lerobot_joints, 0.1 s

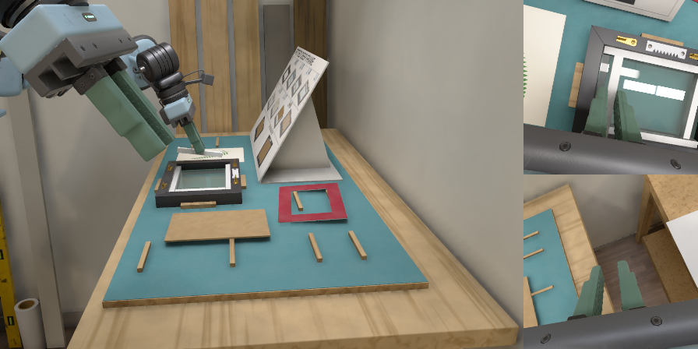R joints 143 64 -90 117 -99 90 61, 514 -331 279, 57 -9 -82, -17 -99 -1, 19. L joints 106 65 -78 120 -109 83 54, 505 309 84, 37 1 -93, -1 -100 -1, 10. Torso joints 417. Base. Camera 581 -718 384, 6 94 -34, 100 -7 -2
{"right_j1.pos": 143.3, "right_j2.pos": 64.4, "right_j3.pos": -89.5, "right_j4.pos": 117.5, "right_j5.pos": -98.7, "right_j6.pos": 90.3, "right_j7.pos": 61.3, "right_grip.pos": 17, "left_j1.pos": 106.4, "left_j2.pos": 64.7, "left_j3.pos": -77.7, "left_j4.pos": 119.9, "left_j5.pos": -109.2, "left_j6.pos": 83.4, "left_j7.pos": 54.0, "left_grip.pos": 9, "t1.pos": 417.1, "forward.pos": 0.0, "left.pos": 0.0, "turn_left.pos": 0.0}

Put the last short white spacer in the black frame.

{"right_j1.pos": 143.3, "right_j2.pos": 64.4, "right_j3.pos": -89.5, "right_j4.pos": 117.5, "right_j5.pos": -98.7, "right_j6.pos": 90.3, "right_j7.pos": 61.3, "right_grip.pos": 17, "left_j1.pos": 105.3, "left_j2.pos": 64.1, "left_j3.pos": -78.2, "left_j4.pos": 119.4, "left_j5.pos": -110.5, "left_j6.pos": 82.6, "left_j7.pos": 54.7, "left_grip.pos": 0, "t1.pos": 417.1, "forward.pos": 0.0, "left.pos": 0.0, "turn_left.pos": 0.0}
